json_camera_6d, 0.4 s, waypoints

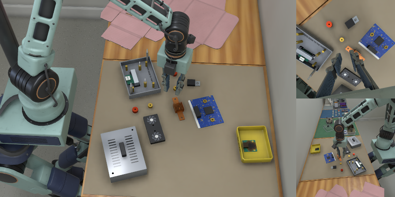R 81 -38 1361, 0 57 83, 93 31 -22, 28. Base. Camera 1176, -1 -57 -82
{"arm": {"position": [0.081, -0.038, 1.361], "rotation": [0.376, -0.766, 0.522, 0.927, 0.307, -0.216], "gripper": 0.028}, "base": [0.000, 0.000, 0.000]}

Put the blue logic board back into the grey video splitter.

{"arm": {"position": [0.139, 0.001, 1.348], "rotation": [-0.048, -0.819, 0.571, 0.999, -0.047, 0.016], "gripper": 0.028}, "base": [0.000, 0.000, 0.000]}
